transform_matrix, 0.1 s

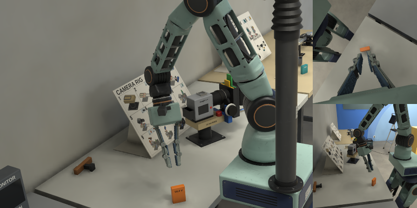R 312 67 136, -27 25 -93, 69 73 0, 18. Base. Camera -418 1164 870, 53 -76 -38, -84 -54 -10
matrix: -0.673 0.689 -0.269 0.312 0.640 0.725 0.255 0.067 0.371 -0.001 -0.929 0.136; gripper: 0.018
base: 0.000 0.000 0.000

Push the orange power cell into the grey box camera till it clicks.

matrix: -0.673 0.689 -0.269 0.312 0.640 0.725 0.255 0.067 0.371 0.000 -0.929 0.132
